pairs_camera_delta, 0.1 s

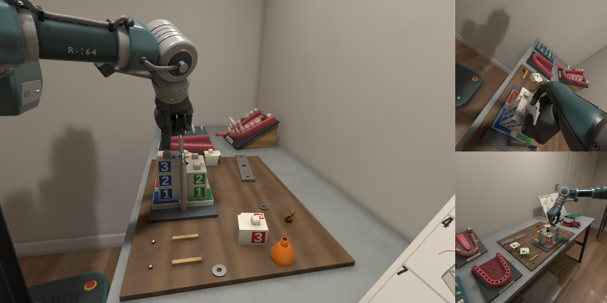R -134 -9 524, -5 94 33, -17 -33 93, 10, tips 18 29 106, 19 63 108, 7 45 62, -10 42 56, -22 42 51. Camera 1151, 5 -94 -34

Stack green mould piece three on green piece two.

position x=+0 y=-31 z=+19 rotation rx=-0.1 ry=+4.2 rz=+1.3 grip=+4 thumb thumb_x=-1 thumb_y=-3 thumb_z=+0 index index_x=-1 index_y=+4 index_z=+0 middle middle_x=+0 middle_y=-1 middle_z=+6 ring ring_x=+0 ring_y=-2 ring_z=+4 little little_x=+0 little_y=-2 little_z=+5
